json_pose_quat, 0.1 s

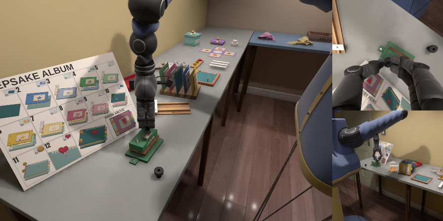R 608 44 94, 0 -1 -100, -45 89 -1, 14, tips 0 -19 176, 15 17 177, -15 18 177. Base. Camera 303 552 509, 36 -77 -54, -90 -43 1
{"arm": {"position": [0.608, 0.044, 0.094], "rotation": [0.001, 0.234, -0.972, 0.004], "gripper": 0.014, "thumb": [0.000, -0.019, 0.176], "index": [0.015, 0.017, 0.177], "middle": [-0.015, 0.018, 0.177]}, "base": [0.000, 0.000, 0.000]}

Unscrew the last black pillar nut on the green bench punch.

{"arm": {"position": [0.610, 0.045, 0.093], "rotation": [0.005, 0.439, -0.899, 0.003], "gripper": 0.000, "thumb": [0.000, -0.016, 0.175], "index": [0.015, 0.016, 0.177], "middle": [-0.015, 0.016, 0.177]}}
